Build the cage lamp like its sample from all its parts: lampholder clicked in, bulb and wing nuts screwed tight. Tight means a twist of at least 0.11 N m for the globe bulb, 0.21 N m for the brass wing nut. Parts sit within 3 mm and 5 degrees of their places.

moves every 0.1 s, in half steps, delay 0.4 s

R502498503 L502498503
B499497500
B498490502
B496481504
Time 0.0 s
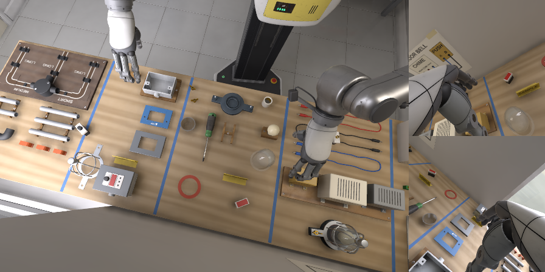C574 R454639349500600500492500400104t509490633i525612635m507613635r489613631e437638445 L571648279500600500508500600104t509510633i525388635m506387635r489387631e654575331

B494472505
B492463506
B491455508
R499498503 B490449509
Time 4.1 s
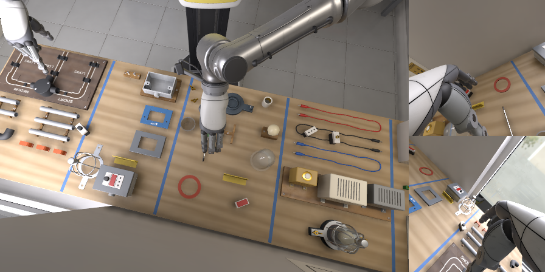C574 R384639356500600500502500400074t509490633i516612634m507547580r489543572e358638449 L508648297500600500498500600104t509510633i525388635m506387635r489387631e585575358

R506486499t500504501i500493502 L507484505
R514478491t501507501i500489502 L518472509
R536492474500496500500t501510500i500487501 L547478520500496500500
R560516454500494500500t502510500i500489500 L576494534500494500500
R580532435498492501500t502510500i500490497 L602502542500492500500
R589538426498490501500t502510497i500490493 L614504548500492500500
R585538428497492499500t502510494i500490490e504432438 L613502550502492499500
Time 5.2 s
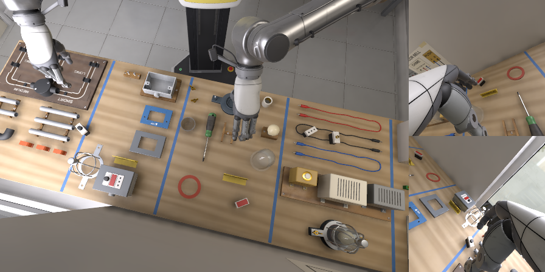C574 R405645337499600501509501400041t512510631i516587629m507547580r489543572e357619435 L535645308500600499491501600104t509510633i525388635m506387635r489387631e610570369

R597538420497490499500i501494500 L620502551502492499500e585508581
R596540423497490499500t501504500i501495500 L621504553502492499500e582512587
R594540424497490499500t500504500i500496500 L621504553502490499500e579518595
R592540423498490501500 L618502552502490499500e573524601
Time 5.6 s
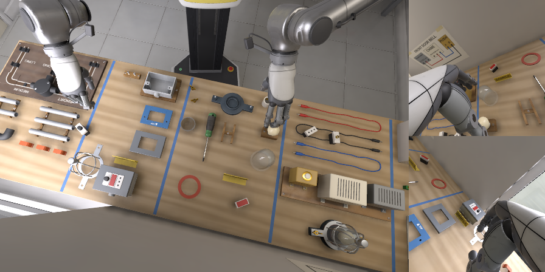C574 R422654321500600501515501401023t515522623i517575624m507547580r489543572e363629411 L559646319500600499485501599104t509510633i525388635m506387635r489387631e630571384

R592540423498490501500t501505500 L616502553502492499500e565530604
R593540422497492499500t500503499i500497499m500500499r500500499 L607502548502492499500e555530600
R593542422496492500500t500501500i500499500m500500499 L596502543502492499500e540528587
R591542421496490500500t500501500i500501500m500500501 L573502532502494499500
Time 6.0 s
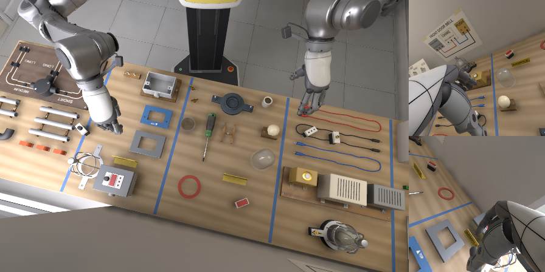C574 R441663303500600501522501403016t516527622i518571624m507547580r489543572e377641388 L585647329500600499478501598104t509510633i525388635m506387635r489387631e648575405

R589542422497490499500i500501500m500500501 L549500523500496500500
R587546423497492499500r500500501 L526498512
R586548425497492499500 L507498505
R575554435497492499500 L499498503
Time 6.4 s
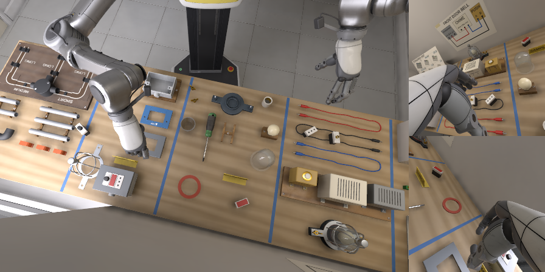C574 R461672286500600501529501404013t516530622i518570624m507547580r489544571e395648371 L606648338500600500473500596104t509510633i525388635m506387635r489387631e658581426

R560562449496494500500
R540556468496496500500
R522542485
R509524496497498499500
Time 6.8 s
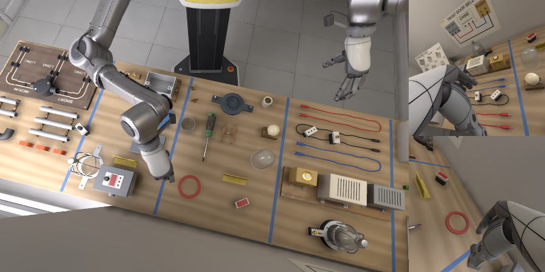C574 R479683269500600502535501406012t516531622i518571623m507547580r489543572e415651360 L609648339500600500472500596104t509510633i525388635m506387635r489387631e659582430

R502510499
hold
hold
hold
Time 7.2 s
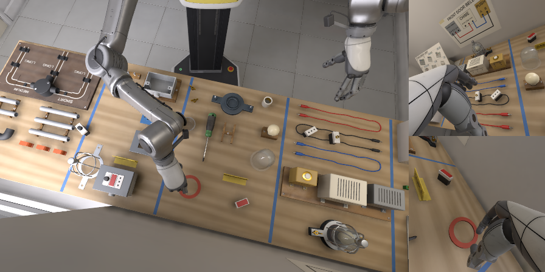C574 R485693264500600500537500407012t516531622i518571623m507547580r489544572e423654358 L609648340500600500472500596104t509510633i525388635m506387635r489387631e659582430

hold
R497498504
R496496506 L495496504
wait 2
R498498501
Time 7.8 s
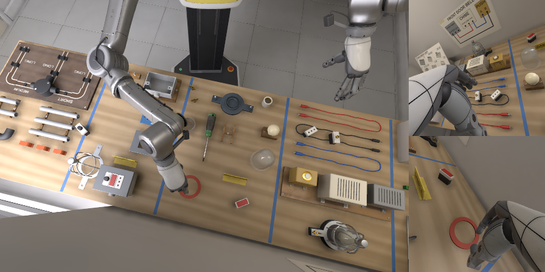C574 R485693264500600500537500407012t516531622i518571623m507547580r489544572e423655359 L609648340500600500472500596104t509510633i525388635m506387635r489387631e659582430

L498496501
R502508504
R516536510
R524556513
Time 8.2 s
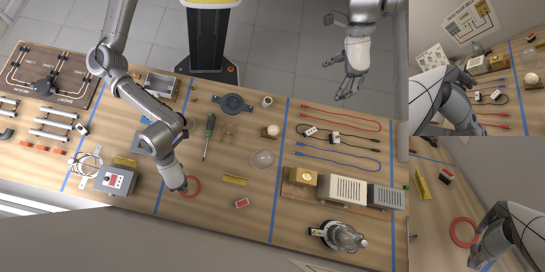C574 R485693264500600500537500407012t516531622i518571623m507547580r489544572e423655359 L609648340500600500472500596104t509510633i525388635m506387635r489387631e659582430

R515554508
R502542504
R499520503500500500500
hold
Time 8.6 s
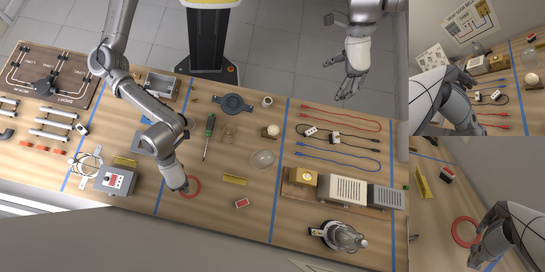C574 R488698265500600500537500407012t516531622i518571623m507547580r489544572e425659360 L609647340500600500472500596104t509510633i525388635m506387635r489387631e659582430

Ri500500501
hold
Rt500502500i500499501
R498500505t501504500i500496501
